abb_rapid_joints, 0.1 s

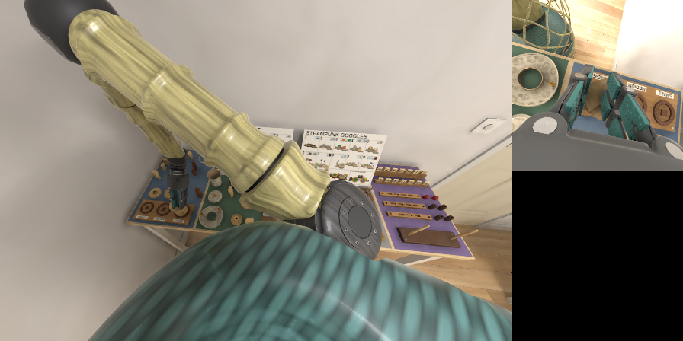R joints 119 -8 -7 108 -119 48 2, 606 -114 120, -27 50 -82, 85 52 5, 23. Torso joints 806. Base. Camera 97 -58 847, 38 -47 -79, -78 -63 0
MoveAbsJ [118.6,-7.7,-7.2,108.5,-119.0,48.2,2.4], vmax, fine, tool0;
g_MoveTo 23.2;
Set_torso [806.4];
Set_base [0.0,0.0,0.0];

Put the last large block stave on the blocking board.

MoveAbsJ [118.2,-7.7,-7.1,108.1,-118.8,48.2,2.4], vmax, fine, tool0;
g_MoveTo 16.8;
Set_base [-0.1,0.0,0.0];
